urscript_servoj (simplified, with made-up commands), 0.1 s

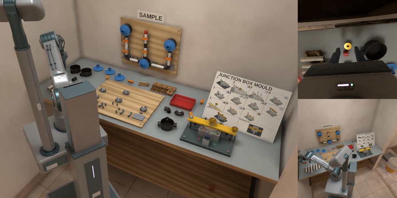R joints 9 60 -14 59 14 63 -53, 705 -182 916, -1 0 -100, 51 -86 0, 45. Torso joints 557. Base. Camera -1020 278 1868, 65 -48 -58, -57 -82 4
servoj([0.1554, 1.0392, -0.2494, 1.0373, 0.2359, 1.0962, -0.9263])
rq_move(150)
set_torso([0.557])
set_base([0.000, 0.000, 0.0000])

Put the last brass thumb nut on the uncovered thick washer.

servoj([0.1586, 1.0494, -0.2461, 1.0462, 0.2366, 1.0773, -0.9310])
set_base([0.000, 0.000, -0.0001])
